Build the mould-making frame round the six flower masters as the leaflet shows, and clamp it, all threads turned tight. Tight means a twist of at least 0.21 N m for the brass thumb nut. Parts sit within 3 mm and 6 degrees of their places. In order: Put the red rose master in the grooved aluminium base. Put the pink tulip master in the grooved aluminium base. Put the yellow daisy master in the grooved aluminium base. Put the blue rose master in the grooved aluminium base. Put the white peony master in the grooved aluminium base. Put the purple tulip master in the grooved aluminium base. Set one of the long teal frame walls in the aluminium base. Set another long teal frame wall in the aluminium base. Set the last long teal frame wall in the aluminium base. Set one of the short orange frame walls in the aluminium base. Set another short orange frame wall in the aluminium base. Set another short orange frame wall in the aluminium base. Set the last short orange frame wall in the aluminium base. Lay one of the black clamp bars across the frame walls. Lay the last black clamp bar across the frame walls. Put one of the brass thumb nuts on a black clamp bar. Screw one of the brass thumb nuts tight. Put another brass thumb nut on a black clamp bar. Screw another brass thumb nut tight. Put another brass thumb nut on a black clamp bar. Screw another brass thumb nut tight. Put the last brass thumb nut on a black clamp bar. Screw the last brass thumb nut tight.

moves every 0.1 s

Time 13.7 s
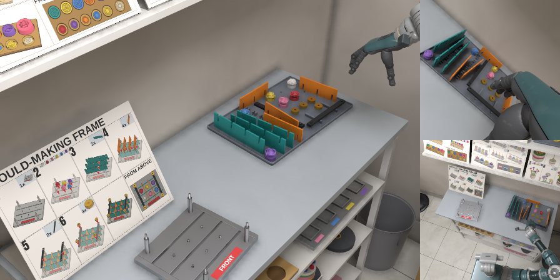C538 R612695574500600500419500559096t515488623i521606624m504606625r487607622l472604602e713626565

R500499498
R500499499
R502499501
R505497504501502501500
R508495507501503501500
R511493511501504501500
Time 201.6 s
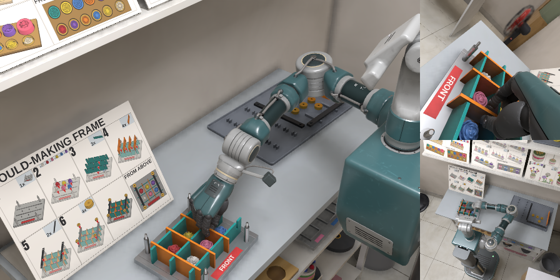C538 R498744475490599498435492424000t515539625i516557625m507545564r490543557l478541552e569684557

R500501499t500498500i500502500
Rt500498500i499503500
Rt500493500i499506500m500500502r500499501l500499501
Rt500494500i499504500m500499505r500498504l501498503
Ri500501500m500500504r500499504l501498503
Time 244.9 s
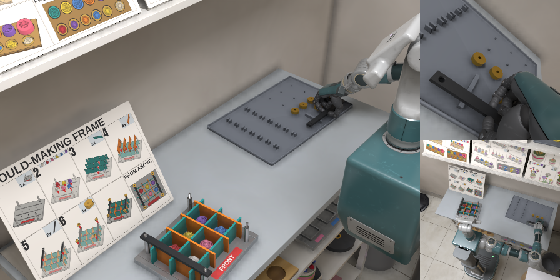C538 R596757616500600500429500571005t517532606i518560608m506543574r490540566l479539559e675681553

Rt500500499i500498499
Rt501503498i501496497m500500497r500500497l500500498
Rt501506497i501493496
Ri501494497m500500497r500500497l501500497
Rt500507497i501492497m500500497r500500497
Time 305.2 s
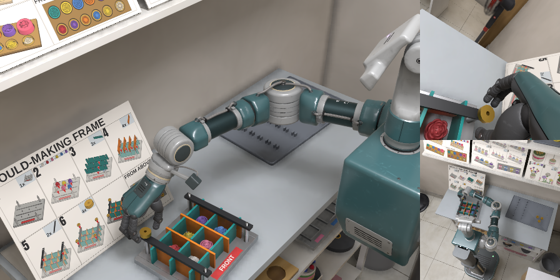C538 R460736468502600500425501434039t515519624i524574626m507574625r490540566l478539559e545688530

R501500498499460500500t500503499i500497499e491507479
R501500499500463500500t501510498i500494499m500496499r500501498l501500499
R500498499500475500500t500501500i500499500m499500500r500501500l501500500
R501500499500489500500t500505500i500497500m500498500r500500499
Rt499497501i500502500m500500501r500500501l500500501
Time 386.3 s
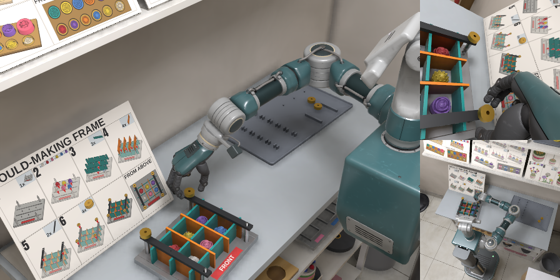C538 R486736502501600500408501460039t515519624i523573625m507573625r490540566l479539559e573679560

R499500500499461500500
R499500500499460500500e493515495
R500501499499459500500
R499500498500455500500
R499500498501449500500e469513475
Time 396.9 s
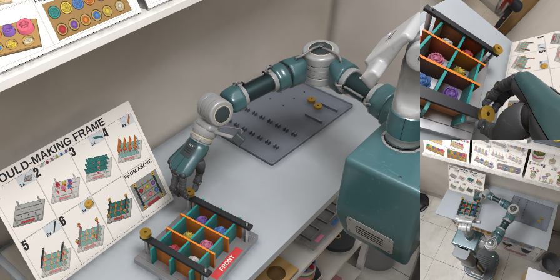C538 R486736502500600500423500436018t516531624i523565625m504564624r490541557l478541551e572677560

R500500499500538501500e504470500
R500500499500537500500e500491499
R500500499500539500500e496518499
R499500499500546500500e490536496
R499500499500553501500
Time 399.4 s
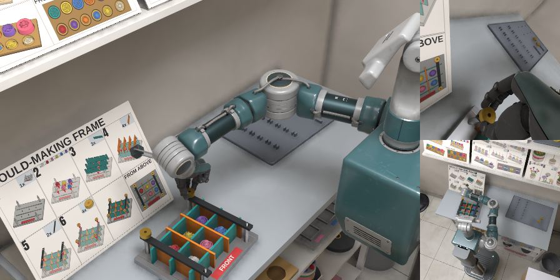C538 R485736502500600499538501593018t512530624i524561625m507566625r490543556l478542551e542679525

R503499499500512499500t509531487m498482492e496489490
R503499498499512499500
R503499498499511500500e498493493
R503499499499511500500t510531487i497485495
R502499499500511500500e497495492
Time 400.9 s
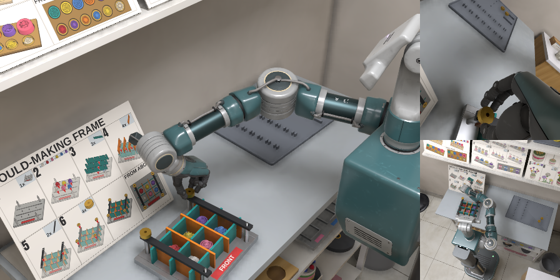C538 R485736502500600499571500571022t510528624i525564625m505567625r490543556l478542551e539674518

Rt501499500i499502500m499503500
Rt501494500i499506500m500506500r500499502l500499501
Rt503493500i499508500m501505500r500497503l500499504
Rt503495500m501502500r500497504l500499503
Ri499502500m501500500r500499506l501499505
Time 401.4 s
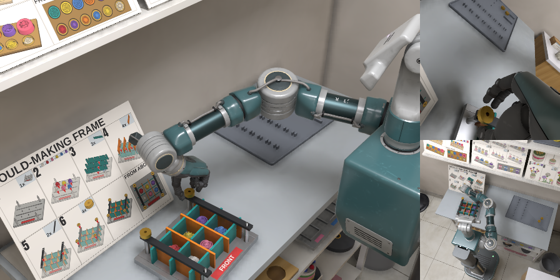C538 R485736502500600499571501571036t514521624i524573625m506572625r490540560l478540554e539674518

Rt502500500r500500505
Rr500500504l500500503
Rl500500502
Rr500500502
hold
R501500499500498500500t500498500i500502500m500502500l501500501
R502500499500488500500e502502506
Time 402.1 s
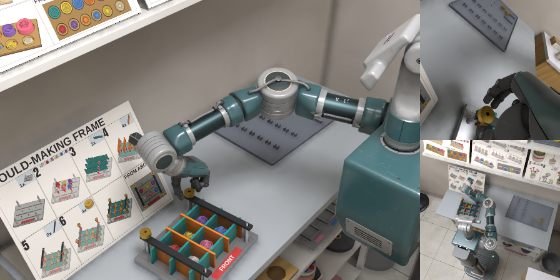C538 R485736502500600499570501571036t515521624i523572625m506572625r490540566l478540559e539674518

R502500500500475500500l500499501e505504514
R502500499500462501500e508502521
R502500499500456501500e511501525
R502499499500460500500e512503525
R502499500501469500500l501500500
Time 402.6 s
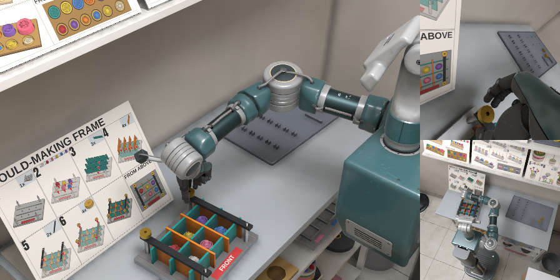C538 R486736501500600499516501599039t515520624i523574625m506574625r490540566l478539560e544675528

R501500500500483500500
R501502499500494500500t500503500i500497500m500496500
Rt500509500i500491500m500491500
R500500499t500511500i500488500m500488500
Rt500510500i500490500m500494500
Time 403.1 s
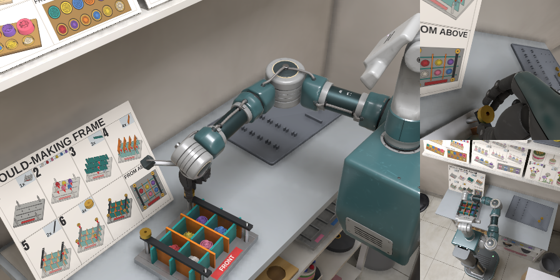C538 R486737502501600499501501600024t515527624i524566626m506566626r490540566l479539560e545675531

Rt500503501i500500499m500499500
Rt501507498i499496499m500495498r500500499l500500499
Rt502522492i498488496m500488495r500500497l500500498
Rt504534484i497481493m499481491l501500497
Rt504535484i497481493m499481491r500500497
Rt504536483i497479492m499480490r500500497l501501497
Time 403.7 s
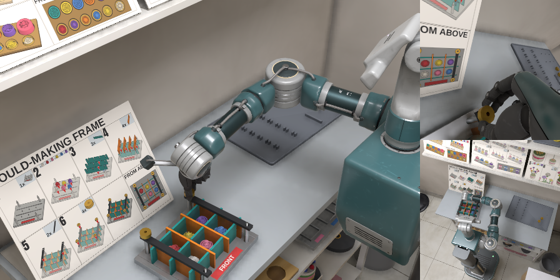C538 R486737502500600499501501600018t515530624i523564625m505563625r490540563l479539557e545675531

R501499499500501500500m500480491r500500497
R501499499500505500500r500500497l500500498
R501499499500509500500t505535484i497481493m500481491r500501497l500500498
R500500499500510501500t504533485m498482491l500500498
R500500499500511500500t504531487i497483494m498483492r500501498l500501498
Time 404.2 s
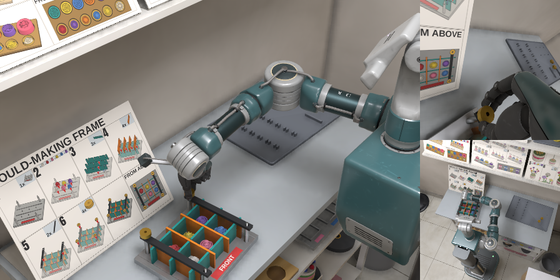C538 R485737502500600499511501599018t513530624i524563625m507563626r490541559l479540553e544676529

R501499499500511500500t506529488i497485495r500501498
R501499499500511500500t507528489m499484493l500501499
R502499499500511500500t508527490i497486496m499484493r500501499l500501499
R502499499500511500500t509526490i498487496r499501499
R502500499500511500500m500485493r499501499l500501499e497500493
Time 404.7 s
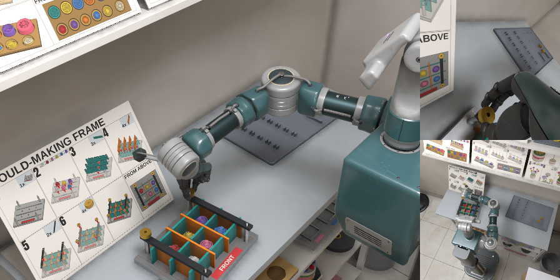C538 R485737502500600499530501595018t510530624i524562625m506564626r490542557l478541551e543678526

R502500499500512500500t510524491
R501499499500512500500t511524492i497489496m499485494r500501499e496499492
R501499499500512500500e496497492
R502500499500512500500t513524492e496496492
R501500499500512500500t514524492e497497492
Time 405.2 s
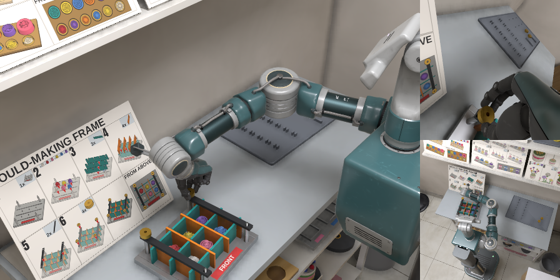C538 R486737502500600499548500588018t510530624i525563626m506563626r490543555l478542551e541677523

R499499500500512500500
R499499500500510501500t514523491i496487495m499488494e498496494
R500499500500507501500
Rt512517495i498491497m500491496
Rt504505499i500497499m500498499
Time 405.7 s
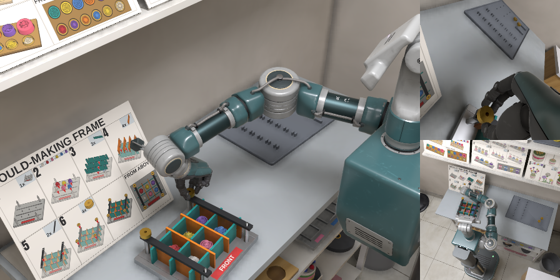C538 R486737502500600499559501581018t509530623i525563625m506562625r490543555l478542551e540675521

Rt500499500i501500500m500501500
Ri500501500m500501500
Rt502498500i500502500m500502500
Rt502498500i500503500m500502500
Rt503494500i500506500m500506500r500499502l500499501
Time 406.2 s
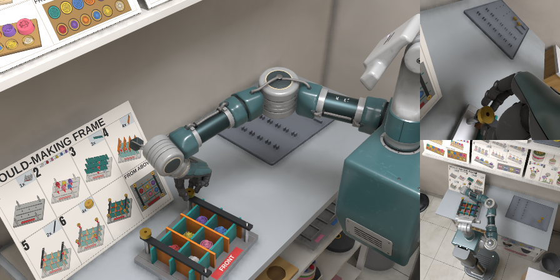C538 R485737502500600499560501580025t510526623i525567625m506566626r490543556l478542551e540675520

Rt504494501i499507500m500507500r500498504l500498504
Rt504496501i499504500r500498507l501497504
Rm500502500l501499505
Rt502500500
Rr500500502l500500503
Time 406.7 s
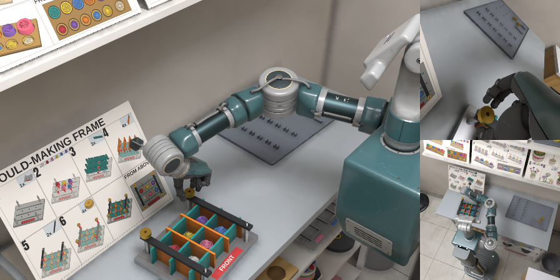C538 R485737502500600499560501580035t514522624i524572625m506572626r490541563l478539557e540675520

Rr500500502l501499502
Rr500500502l500500502
Rr500500502
R501498499l500500501
R501488499e500489498
R502478501t500499500i499501500m500501499e502481500
R508473509e507475509
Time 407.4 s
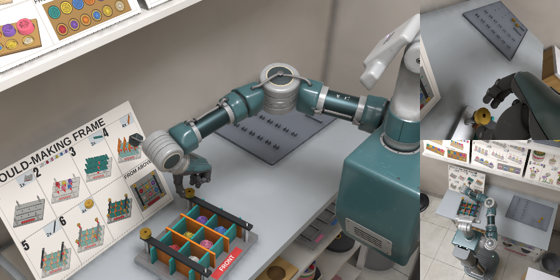C538 R485732502500600499560501580036t515521624i524572625m506572625r490540566l478539560e541671520

R515475518500499500500m500501500e512476519
R520482527500496500500i500501500e518480529
R523491530499490499500e522490536
R524497531500480499500e526500542
R526500533500472499500
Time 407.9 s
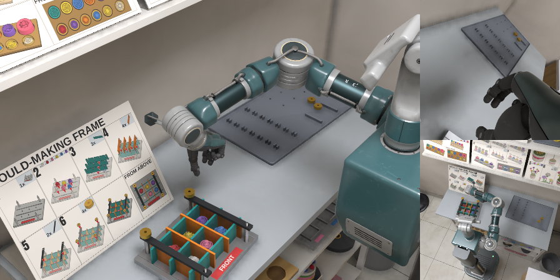C538 R495725515500600499547501588038t515521624i523573626m506574625r490540566l478539560e551663536

R531502540500470500500
R536502547500471500500
R539503551500472500500
R540504551500473499500e567494543
R540504550501473499500e574495538
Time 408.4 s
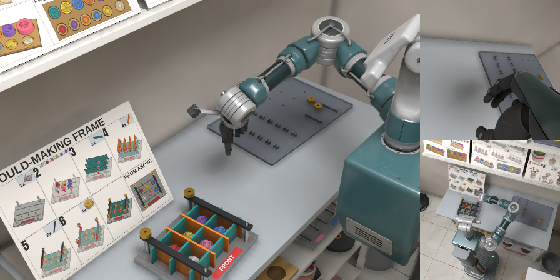C538 R513726539500600499497501600038t515521624i523573626m506574625r490540566l478539560e579660561

R539503550501473500500e580501532
R538504550500473500500e585509526
R539504551500473500500e586512516
R539504551500473500500
R539504550500473500500
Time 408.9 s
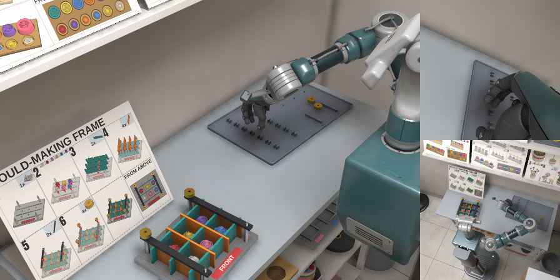C538 R533729565500600499450501587038t515521624i523573626m506574625r490540566l478539560e622664572

R539504550501473499500
R539503551501473500500
R538504550500473500500
R538504549500474500500
R536503547501475500500
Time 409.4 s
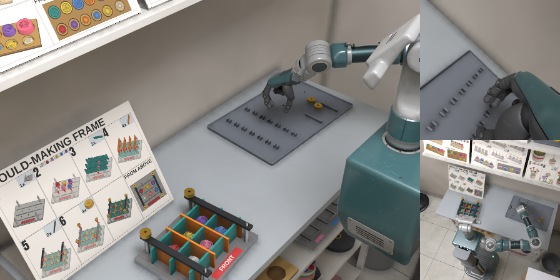C538 R553731592501600499416501554038t515521624i523573626m506574625r490540566l478539560e654674566

R535503546501475500500
R535503546500474500500e509503495
R536504546500474500500e500501500
R534503544501473500500e489500506
R532504541500470499500e478501510
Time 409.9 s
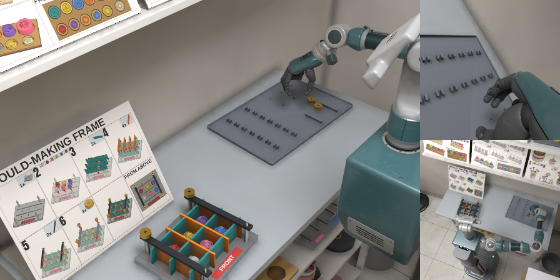C538 R571733616501600500401501513038t515521624i523573626m506574625r490540566l478539560e658676564

R527503535500471500500e469500514
R522504529500474501500
R521509526501483500500
R522515527501492500500
R518520521
